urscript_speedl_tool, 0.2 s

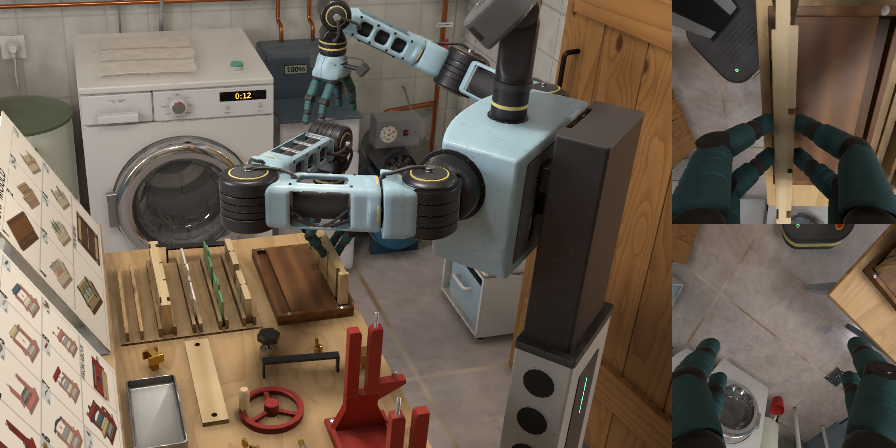R 16 727 1840, 0 100 0, -54 0 -84, 112, tips 19 -66 131, 19 66 131, -19 66 131, -19 -66 131. L 19 875 1510, 2 100 -2, -96 2 -27, 11, tips 19 14 130, 19 -14 131, -19 -14 131, -19 14 130. Base. Camera 955, 2 48 88, 100 -4 0

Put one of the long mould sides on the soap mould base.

speedl(in_tool([0.000, 0.000, 0.000, 0.00, 0.00, 0.00]), a=5) # right
rq_move(0) # right
set_thumb([0.000, 0.000, 0.000]) # right
set_index([0.000, 0.000, 0.000]) # right
set_middle([0.000, 0.000, 0.000]) # right
set_ring([0.000, 0.000, 0.000]) # right
speedl(in_tool([-0.004, -0.001, 0.017, 0.00, 0.00, 0.00]), a=5) # left
rq_move(255) # left
set_thumb([0.000, 0.000, 0.000]) # left
set_index([0.000, 0.000, 0.000]) # left
set_middle([0.000, 0.000, 0.000]) # left
set_ring([0.000, 0.000, 0.000]) # left
set_base([0.000, 0.000, 0.00])
